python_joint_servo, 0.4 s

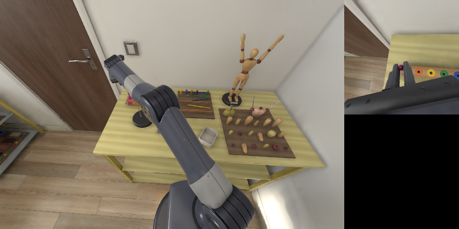R joints -44 64 24 -15 59 27, 654 495 186, 55 20 -81, 35 -94 0, 12. Torso joints 441. Base. Head 4 50. Camera 18 160 662, 64 4 -77, 7 -100 0
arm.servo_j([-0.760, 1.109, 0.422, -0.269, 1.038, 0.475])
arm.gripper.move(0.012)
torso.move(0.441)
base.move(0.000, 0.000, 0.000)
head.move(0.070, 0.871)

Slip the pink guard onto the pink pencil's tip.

arm.servo_j([-0.761, 1.121, 0.427, -0.273, 1.032, 0.478])
arm.gripper.move(0.009)
head.move(0.070, 0.868)
